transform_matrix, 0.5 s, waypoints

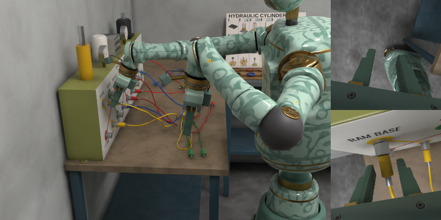R 670 -39 1037, 43 1 -90, 1 -100 -1, 34. L 371 333 1113, 18 0 -98, 1 -100 0, 33. Base. Camera 297 1329 1586, 12 -91 -39, -99 -12 -3
right matrix: 0.901 0.005 0.433 0.670 -0.001 -1.000 0.015 -0.039 0.433 -0.014 -0.901 1.037; gripper: 0.034
left matrix: 0.983 0.006 0.183 0.371 0.006 -1.000 0.001 0.333 0.183 0.000 -0.983 1.113; gripper: 0.033
base: 0.000 0.000 0.000

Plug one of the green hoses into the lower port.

right matrix: 0.896 0.099 0.433 0.633 0.083 -0.995 0.055 -0.041 0.436 -0.014 -0.900 1.116
left matrix: 0.983 0.006 0.183 0.372 0.006 -1.000 0.001 0.333 0.183 0.000 -0.983 1.113
